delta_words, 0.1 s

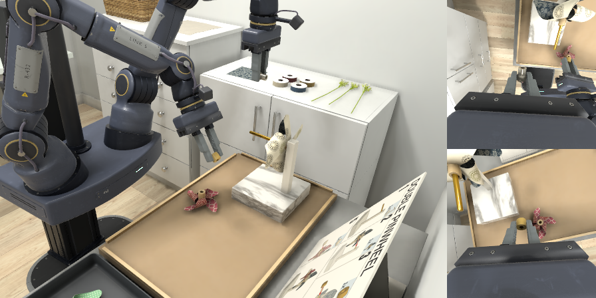R -11 463 749, 42 84 -34, -73 9 -68, 21. L 102 306 896, 1 100 0, -61 0 -79, 19. Base. Camera 600, 2 51 86, 100 -3 0

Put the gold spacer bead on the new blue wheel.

R right 17 up 13 away 19 tipnear 7 ccw 2 tipright 6 close 20 L right 0 tipaway 0 close 19 B500500500
